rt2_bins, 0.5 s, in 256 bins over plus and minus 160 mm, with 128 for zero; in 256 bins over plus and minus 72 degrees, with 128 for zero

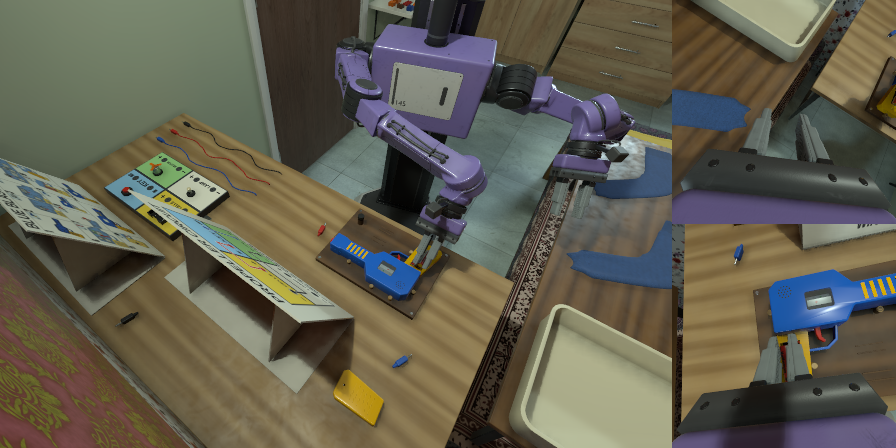R 630 123 52, 58 -15 -80, -26 -96 0, 13. L 440 402 135, 61 9 -79, 15 -99 0, 36. Base. Camera 1100 77 707, -59 -21 -78, -35 94 1

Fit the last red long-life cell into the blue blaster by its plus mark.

0 129 128 133 128 128 128 179 128 128 128 128 128 128 157 128 128 128
